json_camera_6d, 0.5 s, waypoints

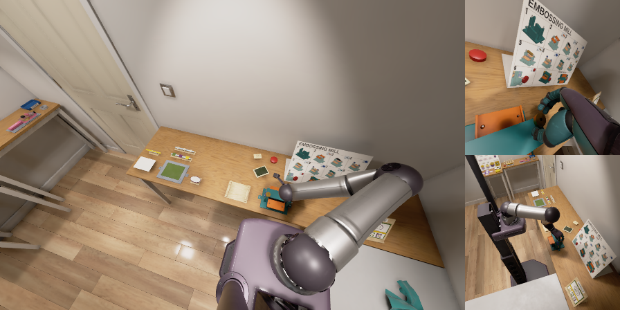R 335 225 915, 0 55 83, 87 -40 27, 35, tips 16 22 125, 24 72 125, 6 71 125, -10 40 66, -22 39 59. Base. Camera 1821, 0 -55 -83
{"arm": {"position": [0.335, 0.225, 0.915], "rotation": [-0.487, -0.729, 0.480, 0.873, -0.405, 0.271], "gripper": 0.035, "thumb": [0.016, 0.022, 0.125], "index": [0.024, 0.072, 0.125], "middle": [0.006, 0.071, 0.125], "ring": [-0.010, 0.040, 0.066], "little": [-0.022, 0.039, 0.059]}, "base": [0.000, 0.000, 0.000]}

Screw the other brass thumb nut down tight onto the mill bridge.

{"arm": {"position": [0.333, 0.225, 0.913], "rotation": [-0.976, 0.177, -0.127, -0.218, -0.815, 0.537], "gripper": 0.035, "thumb": [0.015, 0.022, 0.125], "index": [0.024, 0.071, 0.125], "middle": [0.006, 0.071, 0.125], "ring": [-0.010, 0.040, 0.066], "little": [-0.022, 0.039, 0.059]}, "base": [0.000, 0.000, 0.000]}
